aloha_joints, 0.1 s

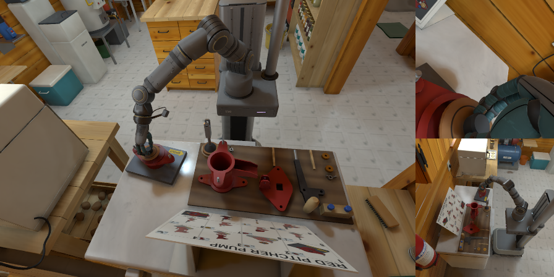R joints 21 39 -35 92 71 43 -84, 463 -340 107, 0 0 -100, 98 -20 0, 20, tips 13 22 105, 20 55 105, 5 55 105. Torso joints 581. Base. Camera 880 8 722, -61 -15 -78, -13 99 -9
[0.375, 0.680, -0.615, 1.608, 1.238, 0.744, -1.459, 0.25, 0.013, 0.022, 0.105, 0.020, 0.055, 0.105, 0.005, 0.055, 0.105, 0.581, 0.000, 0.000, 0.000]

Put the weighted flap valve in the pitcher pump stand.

[0.378, 0.661, -0.589, 1.664, 1.288, 0.702, -1.530, 0.07, 0.014, 0.038, 0.100, 0.019, 0.047, 0.102, 0.004, 0.047, 0.102, 0.581, 0.000, 0.000, 0.000]
